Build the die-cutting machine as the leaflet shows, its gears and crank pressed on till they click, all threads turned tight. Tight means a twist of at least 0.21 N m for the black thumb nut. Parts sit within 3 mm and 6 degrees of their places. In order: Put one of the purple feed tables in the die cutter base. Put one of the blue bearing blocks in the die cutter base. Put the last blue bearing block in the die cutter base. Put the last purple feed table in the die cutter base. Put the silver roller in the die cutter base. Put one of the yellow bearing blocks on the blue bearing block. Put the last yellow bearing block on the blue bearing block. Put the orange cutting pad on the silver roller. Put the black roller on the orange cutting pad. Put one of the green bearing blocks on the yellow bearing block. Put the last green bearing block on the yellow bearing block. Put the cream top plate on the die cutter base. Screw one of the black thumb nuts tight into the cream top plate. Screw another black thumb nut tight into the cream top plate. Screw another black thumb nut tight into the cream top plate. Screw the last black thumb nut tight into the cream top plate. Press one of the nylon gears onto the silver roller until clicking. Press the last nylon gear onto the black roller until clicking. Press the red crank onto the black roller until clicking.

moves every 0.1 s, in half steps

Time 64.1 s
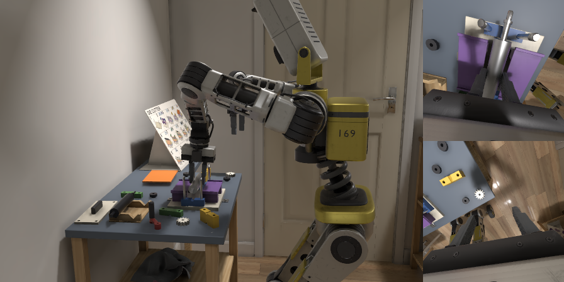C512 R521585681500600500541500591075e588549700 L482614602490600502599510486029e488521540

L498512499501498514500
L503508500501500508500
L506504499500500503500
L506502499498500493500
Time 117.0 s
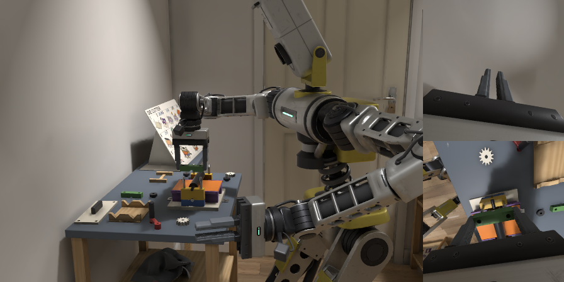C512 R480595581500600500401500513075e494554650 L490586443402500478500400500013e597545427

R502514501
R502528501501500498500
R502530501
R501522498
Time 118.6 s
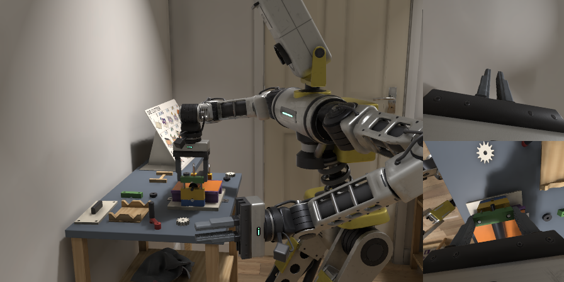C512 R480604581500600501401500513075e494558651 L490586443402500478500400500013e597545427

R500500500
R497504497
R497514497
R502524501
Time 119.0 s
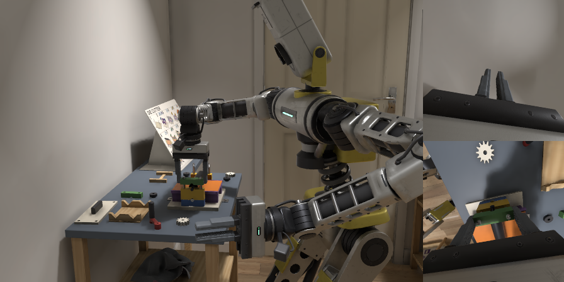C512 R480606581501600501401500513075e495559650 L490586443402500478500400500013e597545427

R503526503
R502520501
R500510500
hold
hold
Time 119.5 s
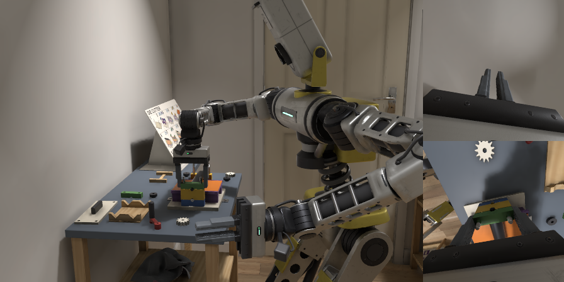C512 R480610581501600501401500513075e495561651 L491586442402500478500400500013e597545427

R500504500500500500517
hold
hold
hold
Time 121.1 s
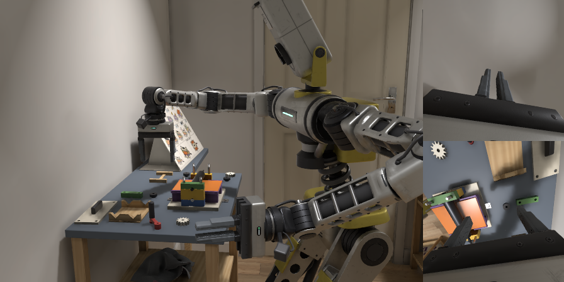C512 R448594599501600501401501516092e495549652 L491586443402500478500400500013e597545427

R415564544499502502500
R418564544
R418564544500502503500
R419566542
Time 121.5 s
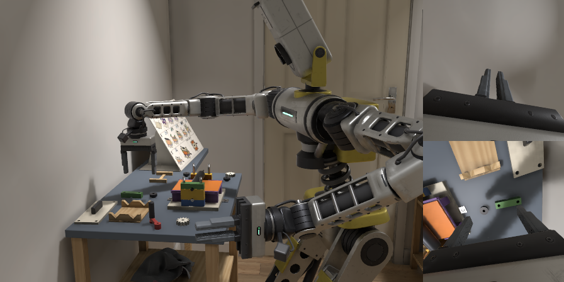C512 R430607609500600500402500518092e492554648 L491586443402500478500400500013e597545427

R434564534
R462558518
R484542507
R494522501502502501500
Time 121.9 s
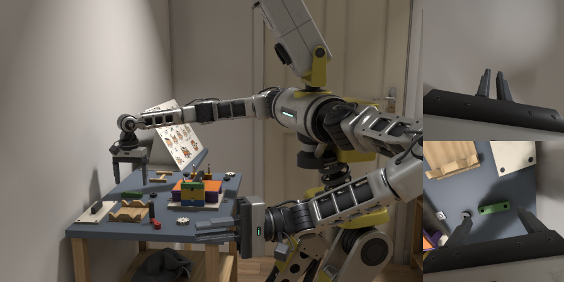C512 R423617613500600500402500518092e489558642 L490586443402500478500400500013e597545427

hold
R500502497500500500500
R500500500
hold
R500508500
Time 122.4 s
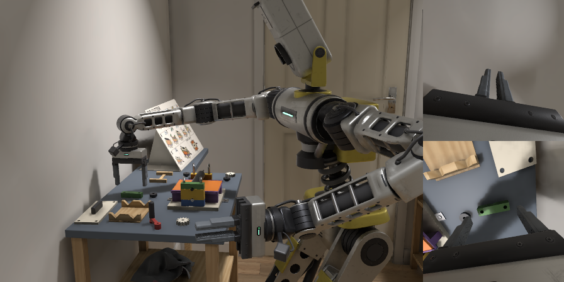C512 R423617612500600500402500518092e489558641 L490586443402500478500400500013e597545427

R500524500
R500536500
R500540500
R500534500
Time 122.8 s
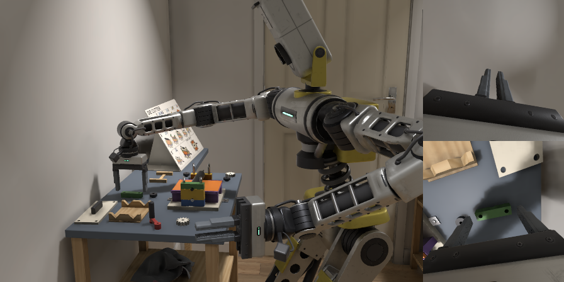C512 R423624612500600500402500518092e489561640 L490586443402500478500400500013e597545427

R501526498
R500516500
hold
hold
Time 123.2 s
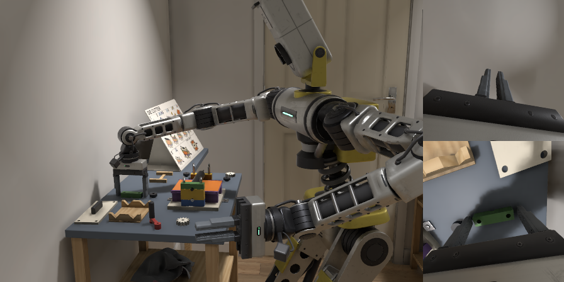C512 R423628612500600500402500518092e489562639 L490586443402500478500400500013e597545427

hold
R500500500500500500460
R500500500500500500460
R500500500500500500460
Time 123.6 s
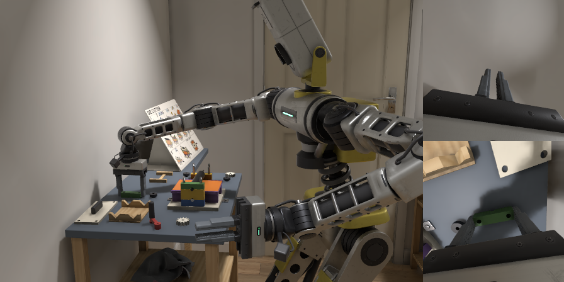C512 R423628612500600500402500518075e489562639 L490586443402500478500400500013e597545427

R500500500500500500490
R500488500500500500490
R501466498500500500490
R507438501
R519416502
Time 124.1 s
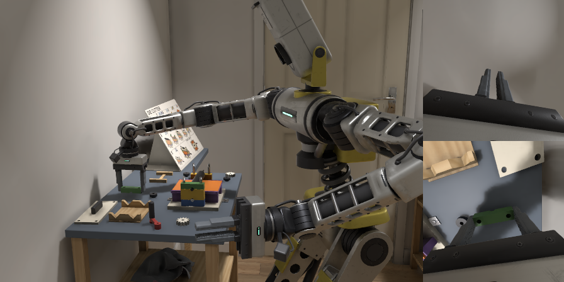C512 R423621612500600500402500518075e489559641 L490586443402500478500400500013e597545427

R539412506500498500500
R564420511
R584440514
R597460517500498497500
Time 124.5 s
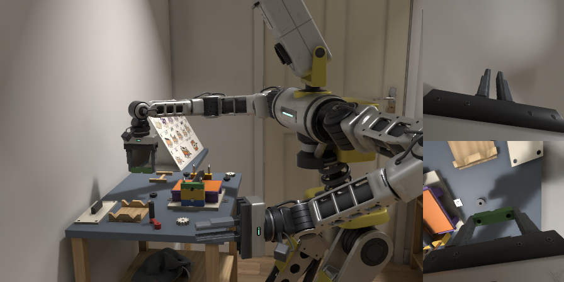C512 R436604614499600500401499517075e496553654 L490586442402500478500400500013e597545427

R603474517
R605482517500498497500
R607484518
R608484519498498499500
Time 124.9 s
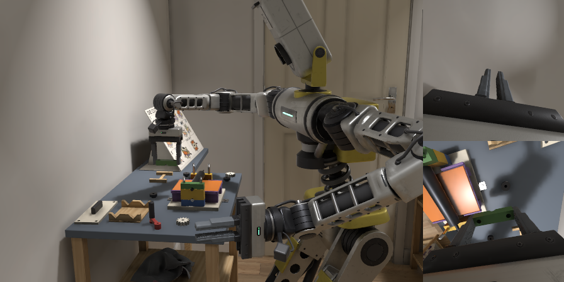C512 R458599618499600501401499516075e510551667 L490586443402500478500400500013e597545427

R607484518
R607484515500498497500
R592486514501498498500
R571490511501498498500
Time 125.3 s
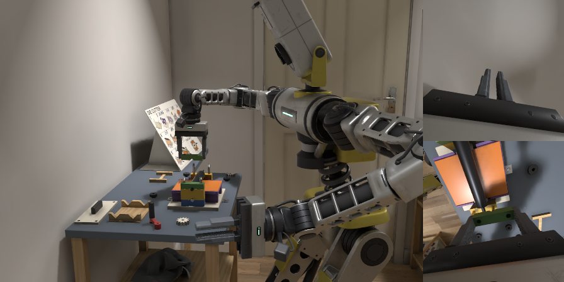C512 R479596621499600501401499514075e525548676 L491586443402500478500400500013e597545427

R546496507
hold
R503500500
hold
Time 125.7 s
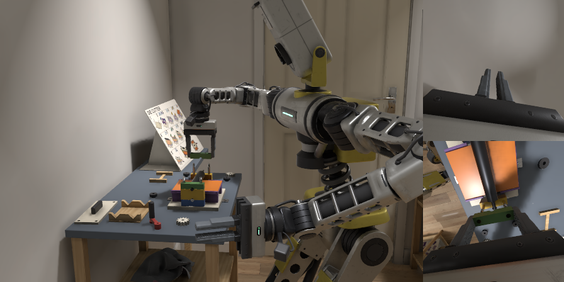C512 R485595622500600501401500514075e530547678 L490586443402500478500400500013e597545427

hold
R500512500
R500526500500498500500
R500530500
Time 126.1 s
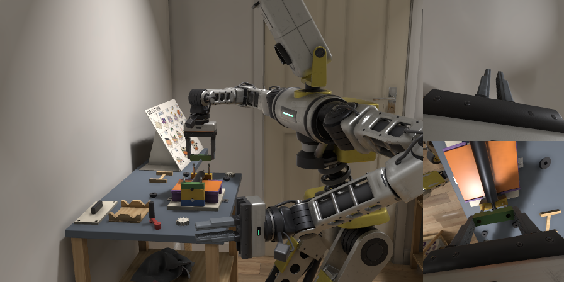C512 R485598622500600501401500513075e530547678 L490586443402500478500400500013e597545427

R500522500
R500512500
hold
hold
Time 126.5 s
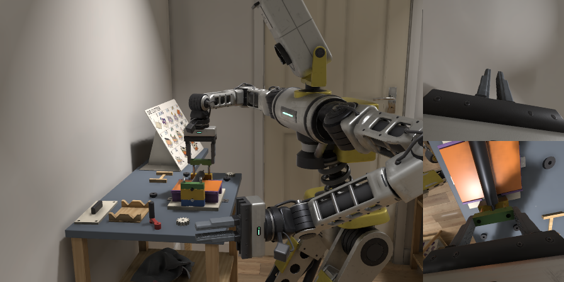C512 R485601622500600501401500513075e530548678 L490586443402500478500400500013e597545427

hold
R500508500
R500516500
R497516503
R496510505
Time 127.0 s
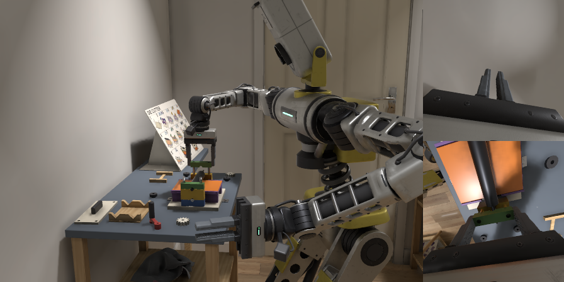C512 R485603622500600501401500513075e530548678 L490586443402500478500400500013e597545427

R501506498
R504504495
R506502499
R505500504
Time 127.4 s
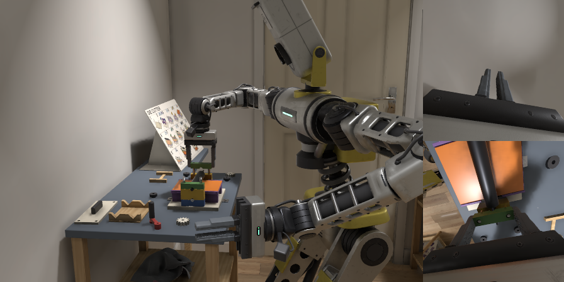C512 R485604622500600501401499513075e530548678 L490586443402500478500400500013e597545427

R499500502
R495504496
R497514497
R502526501
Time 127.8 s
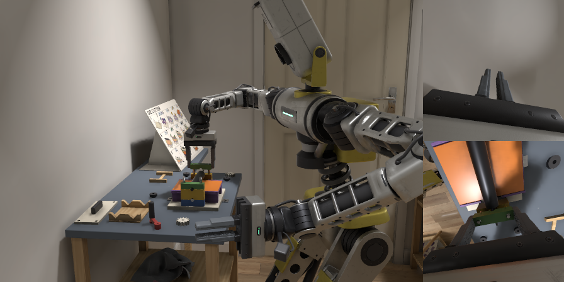C512 R485606622500600501401500513075e529548678 L490586443402500478500400500013e597545427

R502526501
R502520501
hold
R500502500
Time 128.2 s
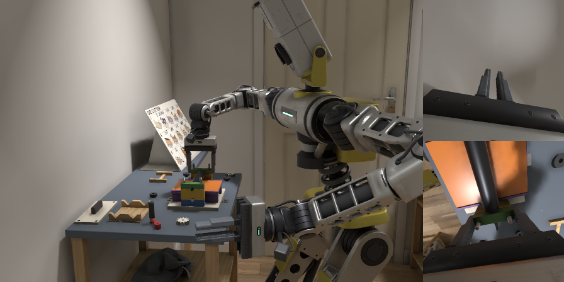C512 R485610622500600501401500513075e530549678 L491586443402500478500400500013e597545427

hold
hold
R500502500500500500510
R500502500500500500509
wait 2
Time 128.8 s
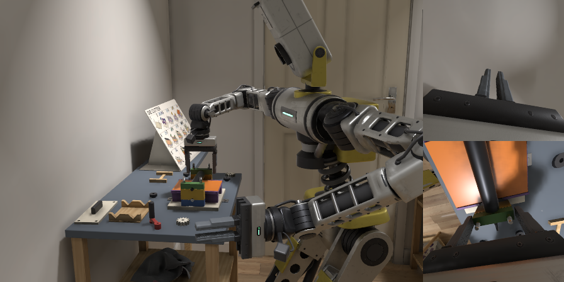C512 R485610622500600501401500513084e530549678 L490586443402500478500400500013e597545427

R500490500
R500472500
R497454500
R494444501500502500500
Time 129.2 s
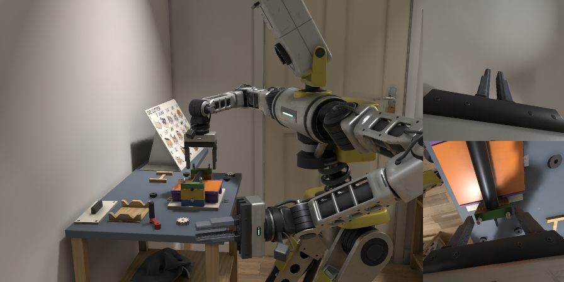C512 R485604622500600501401500513084e530548678 L490586443402500478500400500013e597545427

R473448504500506500500
R440462510500510500500
R416484514500514500500e454502480
R406504516500516500500e448500478
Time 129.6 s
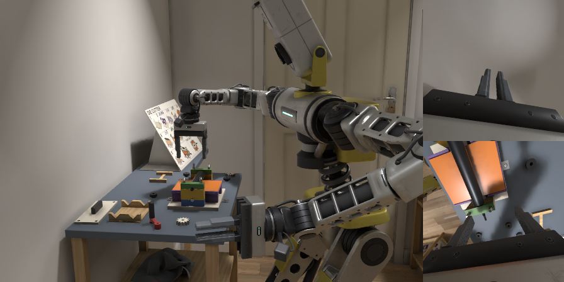C512 R474596624500600500402500520084e524548676 L490586443402500478500400500013e597545427

R402518518500516500500e448504473
R402522518502518501500e447516467
R402522518502518501500e448516465
R402524518500518503500e445508460
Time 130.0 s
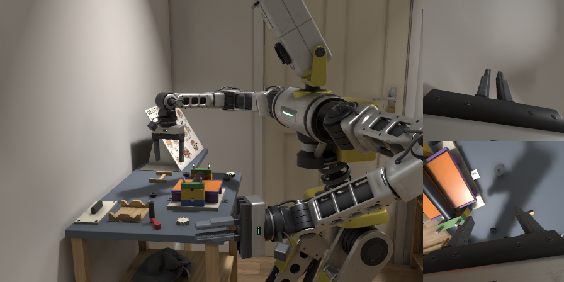C512 R454600628501600500405501532084e512551669 L490586443402500478500400500013e597545427

R406532516500516503500e449514458
R419548514500514503500e458520460
R444558511502510501500e467516468
R472554506e486516483
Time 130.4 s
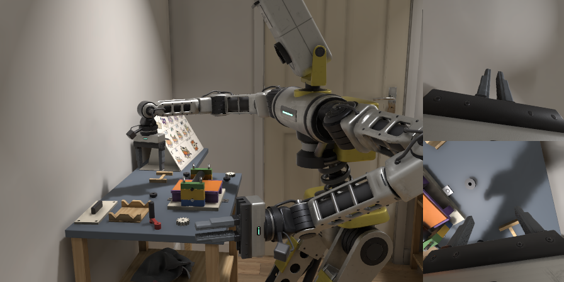C512 R437609631501600500409501542084e502553661 L490586443402500478500400500013e597545427

R490538502
R499518502499500502500
hold
R500500500
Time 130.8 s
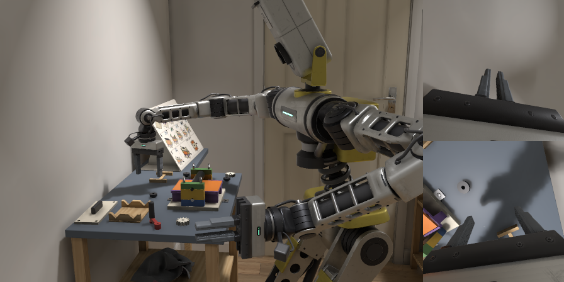C512 R436614631500600500409500542084e502555660 L490586443402500478500400500013e597545427

hold
B500500504
B500500516
B500500533
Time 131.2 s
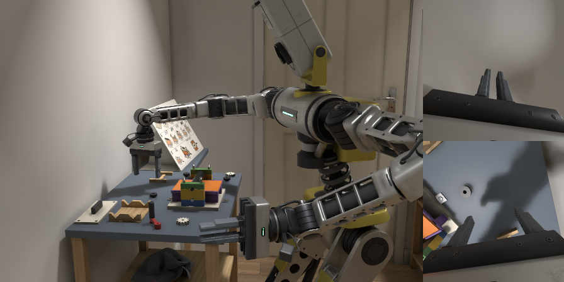C512 R434614627500600500408500539084e500555659 L494586440403500475500400500013e599545427

R500500497 L501500498 B500500549
L503500497 B500500561
R500500497 B500500566
B500500565
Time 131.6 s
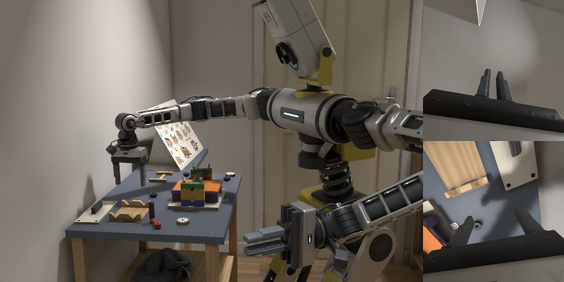C512 R423614599500600500402500522084e484555644 L517586426409500458500400500013e621545433

B500500559
B500500549
B500500534
R499500502 L499500502 B500500516
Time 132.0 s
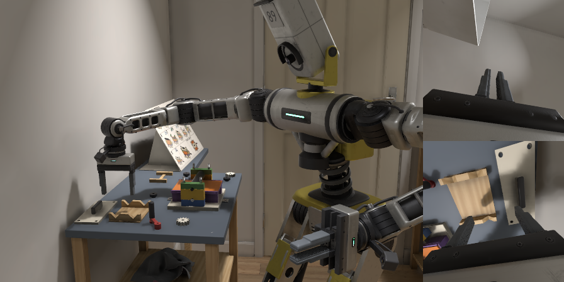C512 R419614578500600500400500509084e472555629 L534586419415500447500400500013e638545440

R499500504 L496500502
hold
hold
hold
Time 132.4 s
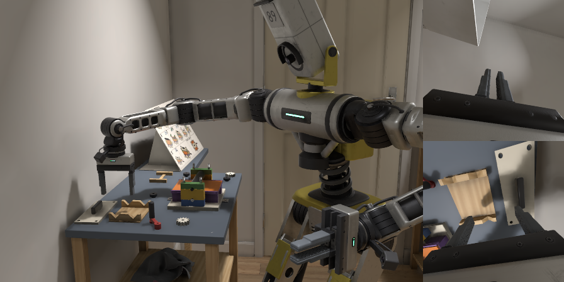C512 R419614579500600500400500509084e472555628 L533586420415500447500400500013e639545440

R483500496
R462500492
R442500486
R433500484
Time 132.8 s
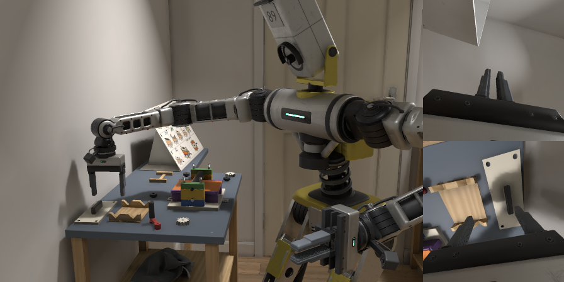C512 R410614577500600500400500509084e469556622 L533586420415500447500400500013e639545440

R442500486
R459500490
R478498495
hold
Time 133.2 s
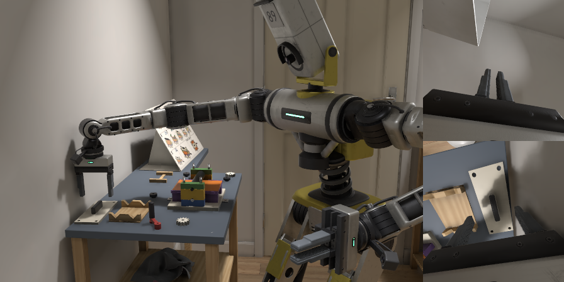C512 R403614575500600500400500509084e466556610 L533586420415500447500400500013e639545440

hold
hold
R500502500500498500460
R500502500500498500460
